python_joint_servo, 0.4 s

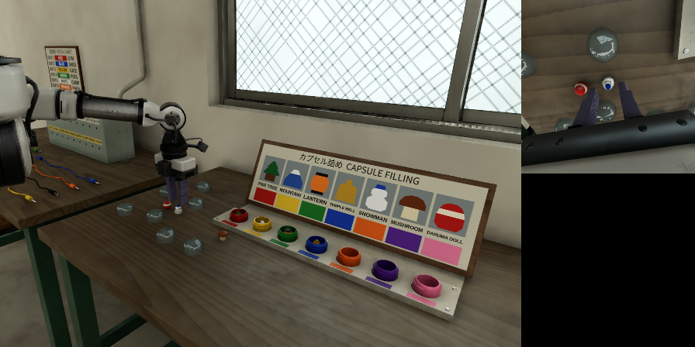R joints -77 94 97 112 -90 -82 -36, 669 168 46, 0 0 -100, 2 -100 0, 32. Torso joints 642. Base. Camera 137 -526 416, 75 58 -33, 62 -79 2
arm.servo_j([-1.342, 1.633, 1.701, 1.955, -1.577, -1.423, -0.630])
arm.gripper.move(0.032)
torso.move(0.642)
base.move(0.000, 0.000, 0.000)

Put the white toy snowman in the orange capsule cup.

arm.servo_j([-1.342, 1.613, 1.722, 1.953, -1.550, -1.410, -0.632])
